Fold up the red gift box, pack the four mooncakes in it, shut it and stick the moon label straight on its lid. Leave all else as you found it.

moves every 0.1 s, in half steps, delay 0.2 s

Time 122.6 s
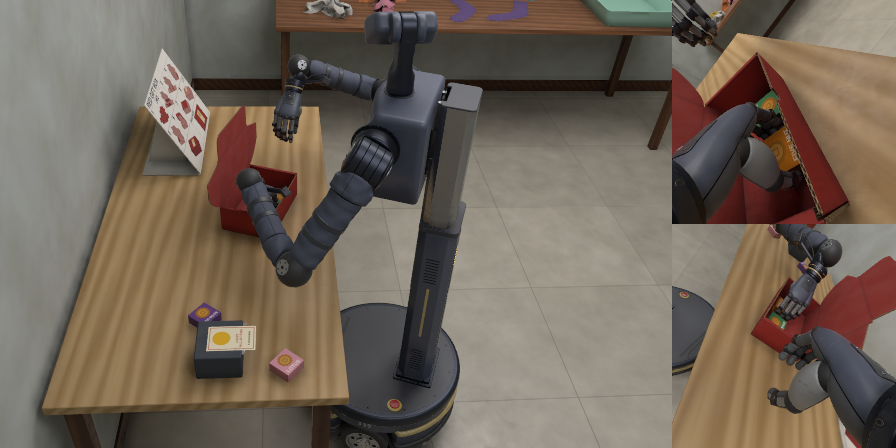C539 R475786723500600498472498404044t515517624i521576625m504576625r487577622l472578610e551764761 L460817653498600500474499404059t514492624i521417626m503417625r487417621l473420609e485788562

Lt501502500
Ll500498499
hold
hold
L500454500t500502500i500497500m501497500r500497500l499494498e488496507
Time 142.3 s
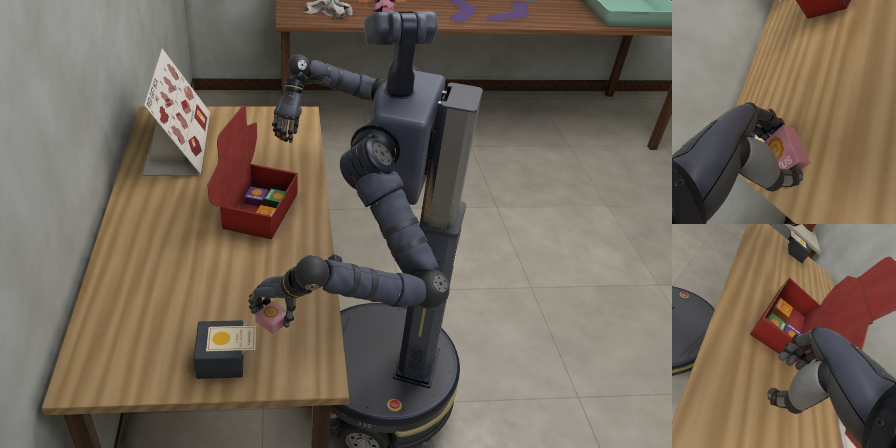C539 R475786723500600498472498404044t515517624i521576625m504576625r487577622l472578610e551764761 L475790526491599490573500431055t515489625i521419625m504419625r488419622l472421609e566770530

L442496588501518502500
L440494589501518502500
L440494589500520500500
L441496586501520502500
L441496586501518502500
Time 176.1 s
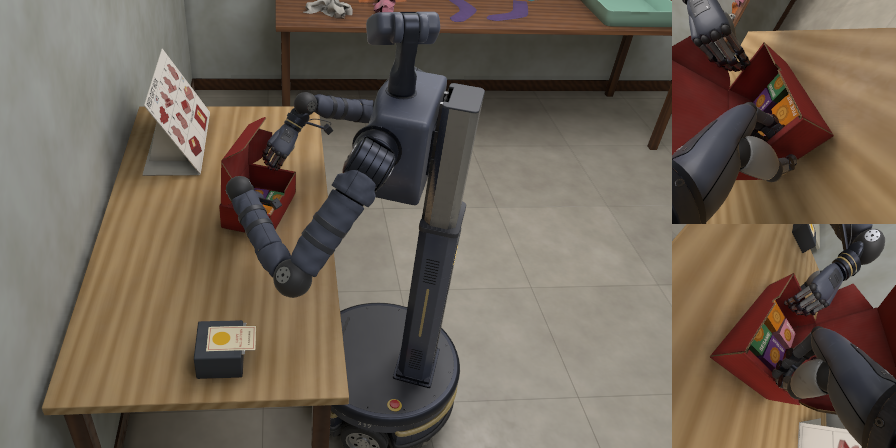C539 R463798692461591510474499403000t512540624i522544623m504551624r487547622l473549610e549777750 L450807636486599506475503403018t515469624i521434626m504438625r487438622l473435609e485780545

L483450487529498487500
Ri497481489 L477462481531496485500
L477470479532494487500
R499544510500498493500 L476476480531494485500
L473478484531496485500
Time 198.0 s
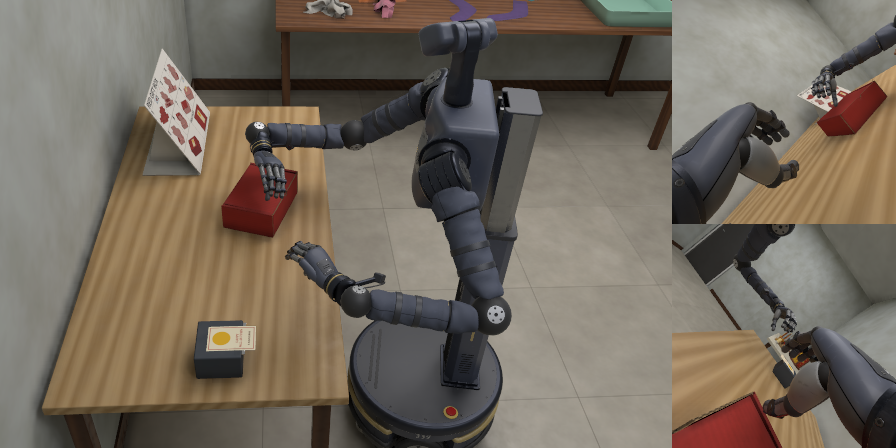C539 R466786637502574433544440434075t515501624i521592626m504592625r488592622l472594607e525773704 L491782559447564556540577449040t515480624i521425625m504424626r488423622l472421609e601775515

L486492447503462505500
L486492447505462504500
L486490447504464502500
L486490447502464503500
L483492447503462505500e515498509
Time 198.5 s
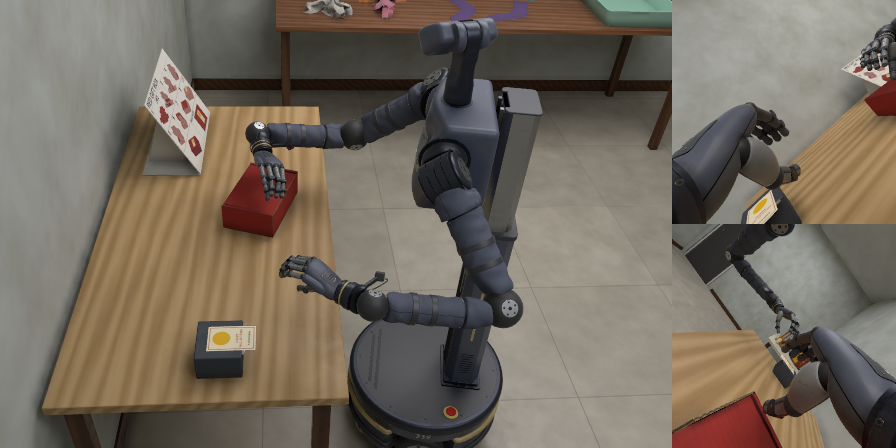C539 R466786637502574433544440434075t515501624i521592626m504592625r488592622l472594607e525773704 L486779544428560536552580469044t515483624i521424625m504423626r488423622l472421609e609777523

L483492447503462505500
L485492448503462505500
L485492448503462505500
L483494449503464505500
L486510455503468505500
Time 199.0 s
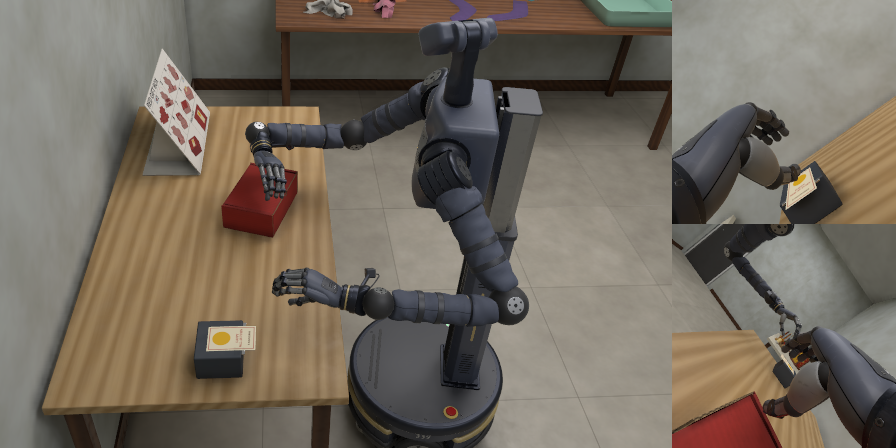C539 R466786637502574433544440434075t515501624i521592626m504592625r488592622l472594607e525773704 L482777528418556510556583491044t515483624i521424625m504423626r488423622l472421609e613776524

L488532462503474508500
L492548479501486509500e473612635
L495560496498496508500e456612661
L496564505498500508500e451578641
L498552504500500507500e461544592
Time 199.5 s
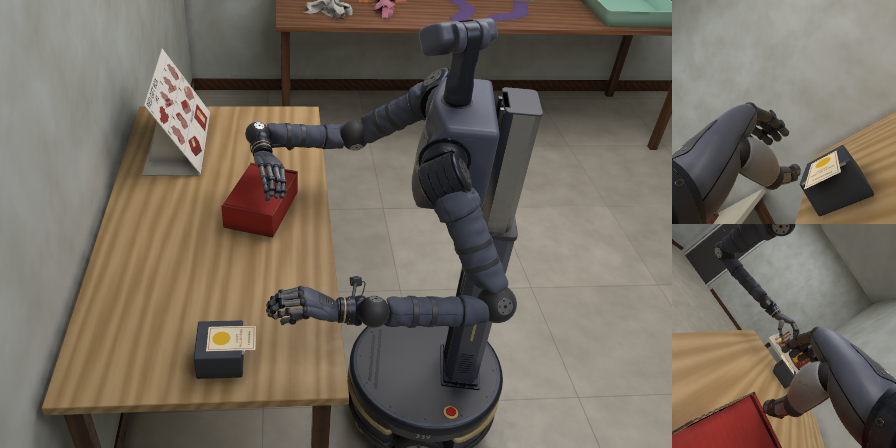C539 R467786637502575433545440434075t515501624i521592626m504592625r488592622l472594607e525773704 L478784518414551493551586504044t515483624i521424625m504423626r488423622l472421609e610785535

L500526500500500504500e482516539
hold
L500500500
hold
L492516498499500503500t500494500i500504500m500506499r500506500l500506500
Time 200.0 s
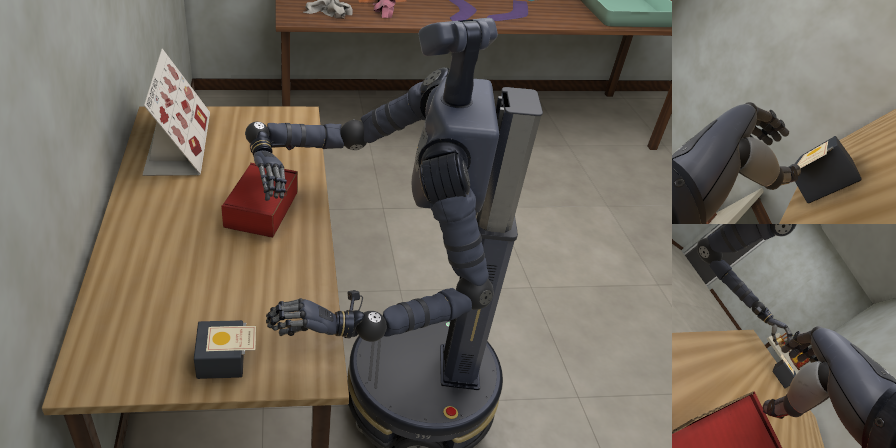C539 R466786637502575433544440434075t515501624i521592626m504592625r488592622l472594607e525773704 L478792518412547493547588504044t515483624i521424625m504423626r488423622l472421609e602797556

L478550495500500507500
L462564495501500509500t500494500i500504500m500505500r500506500l500506500
L450544498t500496500i500504500m500504500r500506500l500506500
L448518497498500501500t500496500i500504500m500504500r500506500l500505500
L456504494t500496500i500504500m500505500r500506500l500505500e463504483
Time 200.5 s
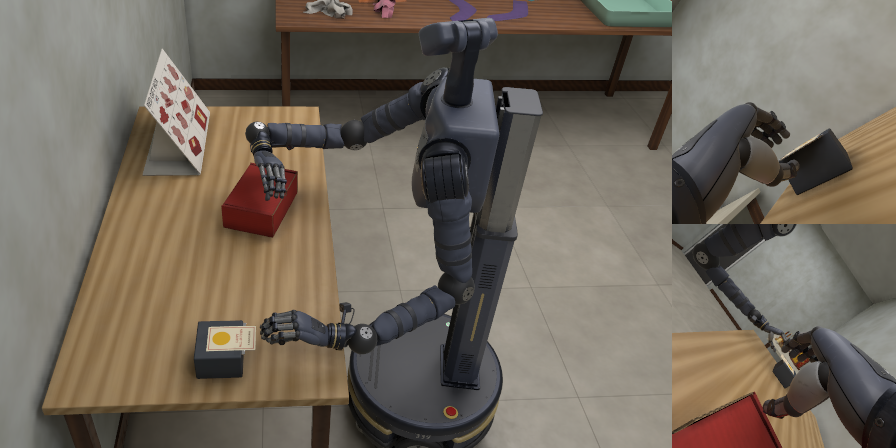C539 R466786637502574433544440434075t515501624i521592626m504592625r488592622l472594607e525773704 L472802518410542493542591504033t515477624i521428625m504429625r488430622l472428609e591801564

L469500496t500496500i500504500m500505500r500506500l500505500e478502483
L486500500t500496500i500504500m500505500r500506500l500505500
Lt500496500i500504500m500505500r500506500l500505500
Lt500496500i500504500m500505500r500506500l500505500
Lt500495500i500504500m500505500r500506500l500505500
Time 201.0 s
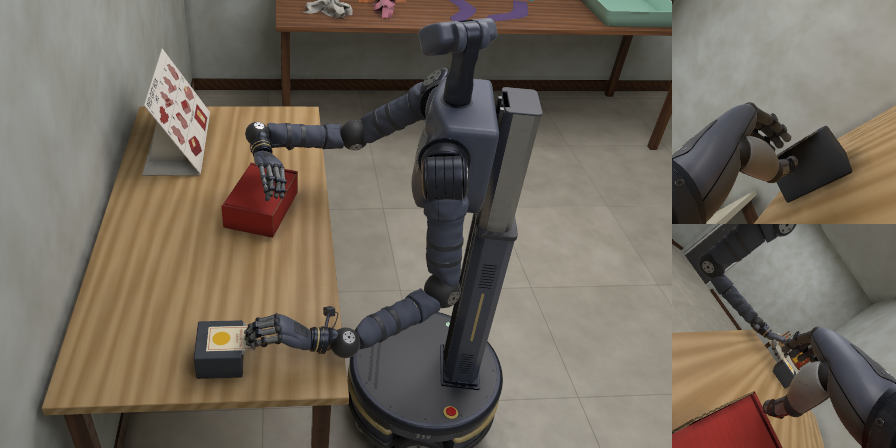C539 R466786637502575433544440434075t515501624i521592626m504592625r488592622l472594607e525773704 L463803517410542492542591503020t515471624i521435625m504437625r488440622l472436609e582802562

Lt500495500i500504500m500505500r500506499l500505500
Lt500495500i500504500m500505500r500505499l500505500
Lt500495500i500504500m500505500r500501499l500505500
Lt500495500i500504500m501500500
Lt500495500i500504500m500499499
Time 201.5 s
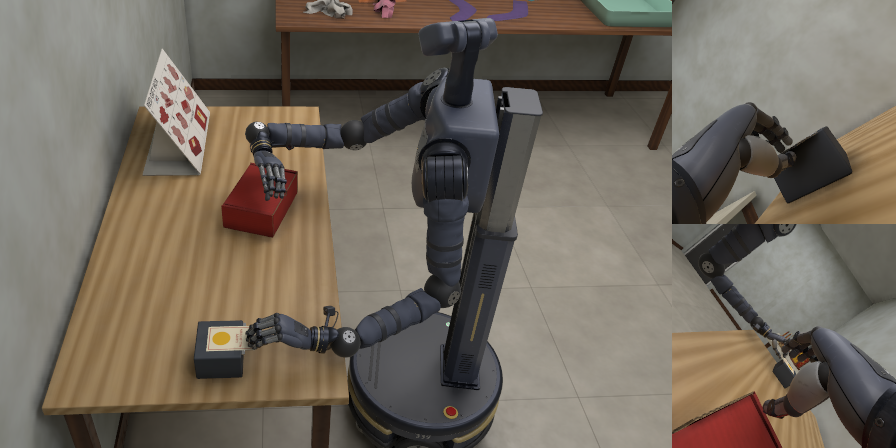C539 R466786637502574433544440434075t515501624i521592626m504592625r488592622l472594607e525773704 L463803517410542492542591503006t515464625i521441625m504444626r487447622l472444609e582802562

Lt499495500i500504500
Lt500498499i500501499m500502499l500501500
Lt500493497i500503498m500504499
Lt501488495i500506498m500504499r500501499
L502492499t501486495i500507498m500504499r500502499
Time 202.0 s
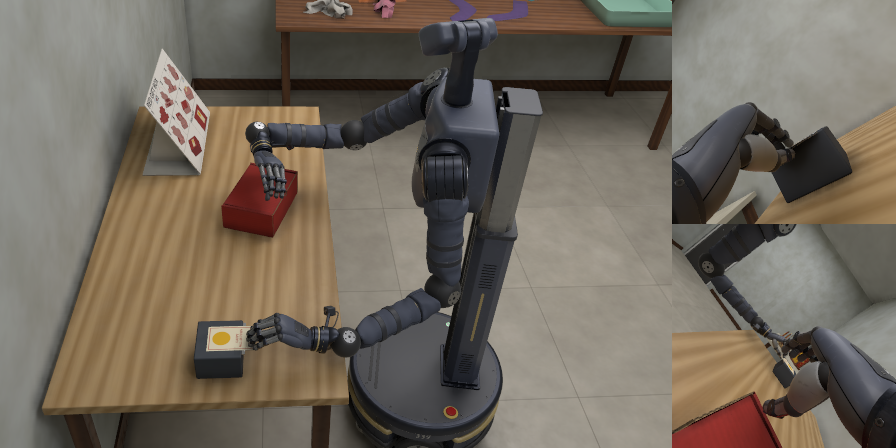C539 R467786637502574433544440434075t515501624i521592626m504592625r488592622l472594607e525773704 L463803517410542492542591503001t515459625i521444625m504444625r488446621l472447609e582802562

L507478500m501505498
L513462502i499507497
L517450501i499508497
L517442501t501490496m500505498
L517440501e538484455
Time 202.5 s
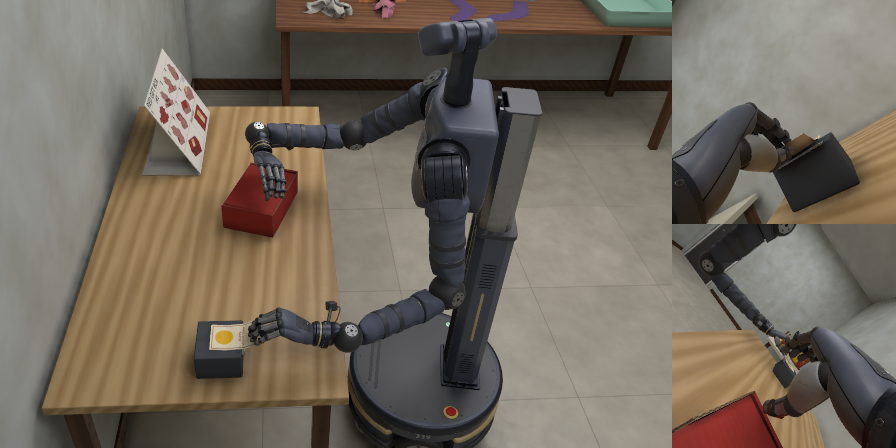C539 R466786637502574433544440434075t515501624i521592626m504592625r488592622l472594607e525773704 L465797517410543492542590503000t515456623i521445625m504445625r487447621l472448609e585802560

L514434500e543476436
L513418499e546460408
L510424501501500502500e538454406
L504460502e519472448
Le503494489
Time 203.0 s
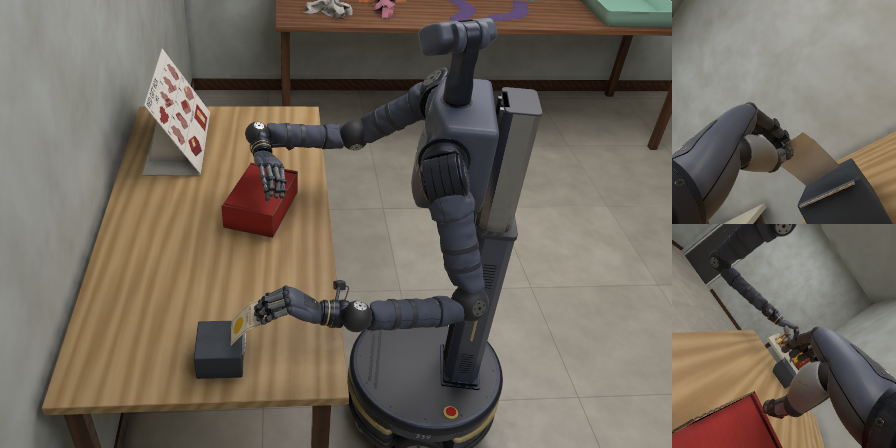C539 R466786637502574433544440434075t515501624i521592626m504592625r488592622l472594607e525773704 L469778517410542492542591503000t515456623i520445625m504445625r488448620l472448609e596795544

L498500501
hold
R500498507502502499500t500508500i500494500m500492500r500493500l500494502 L500498519
R498496523508508497500t500512500i500489500m500488500r500488500l500489502 L497498560500504500500
R493496535514514496500t500512500i500489500m500488500r500488500l500489501 L494496593500508500500
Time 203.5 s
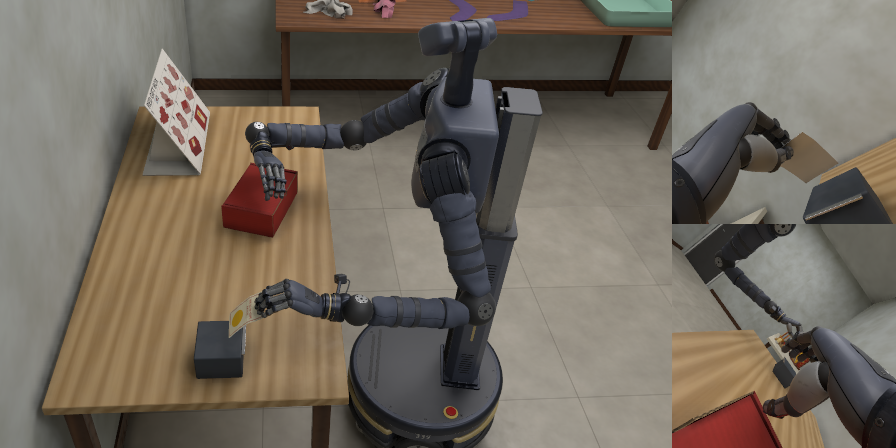C539 R466786638502575433544440434075t515502624i521591626m504591625r488592622l472594608e525773704 L469775518410542492542591504000t515456623i520445625m504445625r488448620l472448609e599792537

R492496540514514496500t500511500i500489500m500488500r500488500l500489500 L494494605499508498500
R492496540513514494500t500510500i500488500m500489500r500489500l500489500 L494494605499506498500e492476453
R493494537515514493500t500509500i500494500m500495500r500495500l500496500 L493498603500506500500e479490470
R493494537516514495500t500503500i500495500m500496500r500496500l500496500 L493496603500508500500e469500484
R491496539514514496500t500503500m500498500 L494494605499508498500e463506493
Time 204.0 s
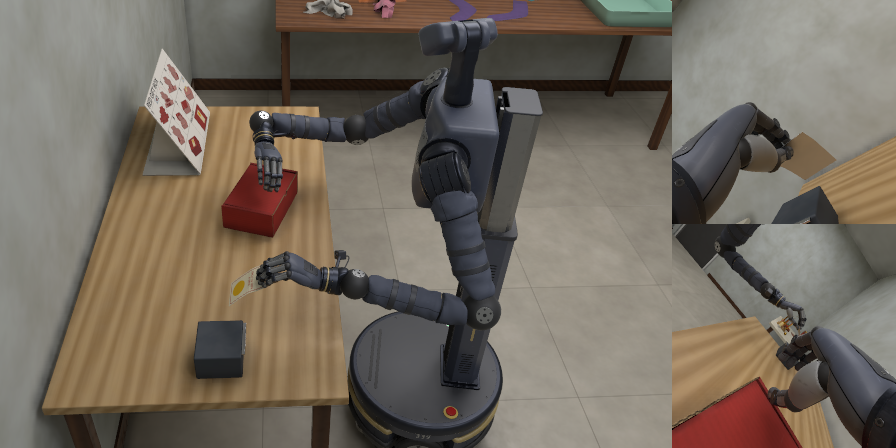C539 R465785647498582443533447422037t515520625i521573626m504572625r488572622l472575610e527772711 L468774543410543497543590501000t515456623i520445625m504445625r488448620l472448609e600787529

R491496539514514496500t501505499i500495499 L494496605499508498500t502491497
R493496537514514496500t500502500i500499500 L493496603500508500500
R493496537513514494500 L493496603502508499500
R491496539513514494500 L493494603502508499500e452530537
R491496539516514495500 L493496603500508500500e455532549
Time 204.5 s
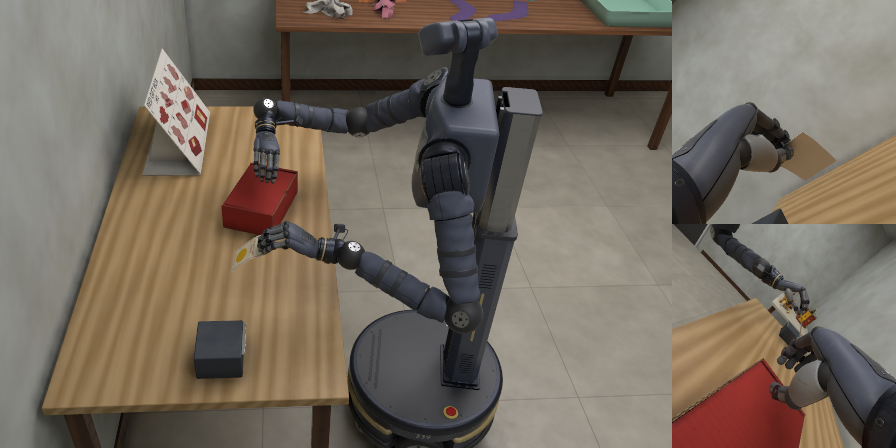C539 R462784658495589455520457412029t515525624i521569625m504569625r488570622l472572609e529769718 L466773572410543503543590498000t516456624i520445625m504446625r488448620l472448609e589790529

R493496537516514495500 L494498605499508498500e459530556
R493496537514514496500 L496500604499508498500e461528562
R493496537514514496500 L495502602500508500500
R493496537515514493500 L493504603500508500500
R491496539515514493500 L493504603500508500500
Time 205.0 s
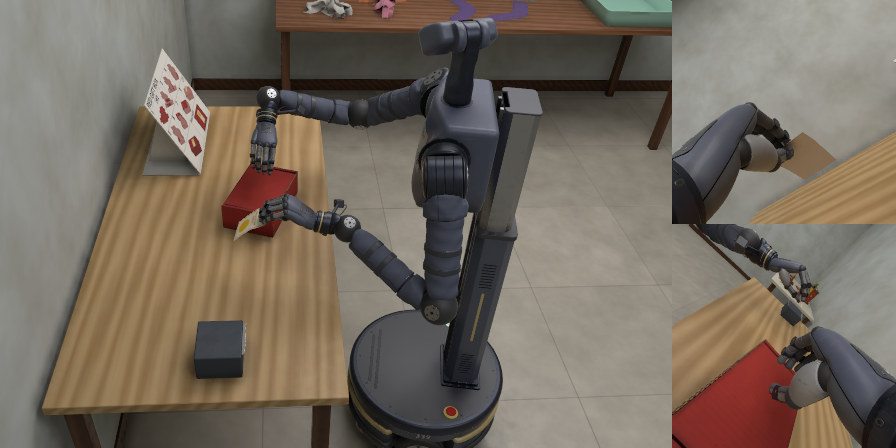C539 R460783669494595468506469405030t515524625i521569626m504569625r488570622l472572609e530766724 L464773600411544509544590495000t516456624i520445625m504446625r488448620l472448609e577798543

R491496539514514496500 L493504603502508499500e453510553
R491496539514514496500 L493504603502508499500e430500532
R492496536514514496500 L495504602499508498500e415492522
R492498536516514495500 L494506600499508498500m500505497e414488528
R491496539516514495500 L492506601502508499500e433490548
